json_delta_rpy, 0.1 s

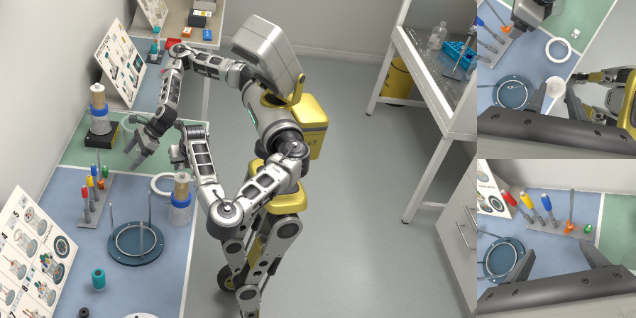R 491 -138 975, 61 9 -78, 15 -99 0, 86. L 329 24 1065, 4 -42 -91, -100 -8 0, 38. Base. Camera 554 1146 2048, -27 -73 -63, -96 25 12

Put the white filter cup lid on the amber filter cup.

{"left": {"position": {"x": 0.6, "y": -2.9, "z": 16.0}, "rotation": {"roll": -3.3, "pitch": -0.2, "yaw": -0.5}}}
